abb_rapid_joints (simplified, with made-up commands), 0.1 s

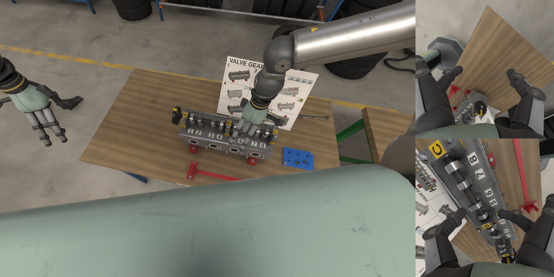R joints 108 43 -124 126 -66 -1 29, 415 -211 230, 0 0 -100, -75 66 0, 56, tips 0 -44 142, 23 103 129, 0 30 131, -23 103 129. L joints 125 65 -130 100 -80 12 -50, 490 453 315, 0 0 -100, 99 16 0, 83, tips 0 52 145, 23 -102 130, 0 -49 146, -23 -102 129. Torso joints 854. Base. Camera 117 -7 780, 44 -6 -90, -13 -99 0
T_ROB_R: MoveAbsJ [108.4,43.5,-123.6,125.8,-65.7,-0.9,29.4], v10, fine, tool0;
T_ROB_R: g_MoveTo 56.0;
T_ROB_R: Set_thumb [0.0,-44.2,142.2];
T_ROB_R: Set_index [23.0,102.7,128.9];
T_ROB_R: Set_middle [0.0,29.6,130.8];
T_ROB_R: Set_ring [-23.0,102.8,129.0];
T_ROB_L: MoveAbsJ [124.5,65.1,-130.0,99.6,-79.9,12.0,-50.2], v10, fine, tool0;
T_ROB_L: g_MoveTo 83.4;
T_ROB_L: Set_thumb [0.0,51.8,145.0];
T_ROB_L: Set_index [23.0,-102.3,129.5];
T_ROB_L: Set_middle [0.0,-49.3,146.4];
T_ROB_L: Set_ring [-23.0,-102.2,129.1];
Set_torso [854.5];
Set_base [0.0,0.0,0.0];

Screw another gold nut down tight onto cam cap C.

T_ROB_R: MoveAbsJ [111.0,52.7,-127.4,129.1,-66.5,-2.7,18.9], v400, fine, tool0;
T_ROB_R: g_MoveTo 40.5;
T_ROB_R: Set_thumb [0.0,-34.2,130.3];
T_ROB_R: Set_index [23.0,102.5,128.7];
T_ROB_R: Set_middle [0.0,22.0,130.4];
T_ROB_R: Set_ring [-23.0,102.9,129.2];
T_ROB_L: MoveAbsJ [124.7,65.1,-130.0,99.6,-80.1,12.0,-50.1], v10, fine, tool0;
T_ROB_L: g_MoveTo 83.9;
T_ROB_L: Set_thumb [0.0,51.6,145.0];
T_ROB_L: Set_index [23.0,-101.8,129.8];
T_ROB_L: Set_middle [0.0,-48.9,146.4];
T_ROB_L: Set_ring [-23.0,-101.5,130.0];
Set_torso [853.5];
Set_base [-0.2,-0.2,0.0];
